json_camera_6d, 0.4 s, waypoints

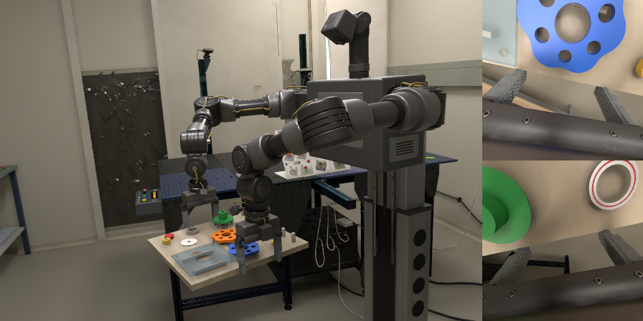R -136 218 1346, 6 97 23, -86 17 -49, 101. L 52 272 1032, 8 98 19, 86 -17 49, 102. Base. Camera 574, -7 -98 -20
{"right": {"position": [-0.136, 0.218, 1.346], "rotation": [0.513, 0.165, -0.842, -0.856, 0.172, -0.488], "gripper": 0.101}, "left": {"position": [0.052, 0.272, 1.032], "rotation": [-0.510, -0.121, 0.852, 0.856, -0.166, 0.489], "gripper": 0.102}, "base": [0.000, 0.000, 0.000]}

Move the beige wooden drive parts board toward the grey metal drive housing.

{"right": {"position": [-0.127, 0.213, 1.330], "rotation": [0.511, 0.112, -0.852, -0.856, 0.162, -0.492], "gripper": 0.101}, "left": {"position": [0.041, 0.259, 1.052], "rotation": [-0.519, -0.173, 0.837, 0.853, -0.158, 0.497], "gripper": 0.102}, "base": [0.004, 0.000, -0.008]}
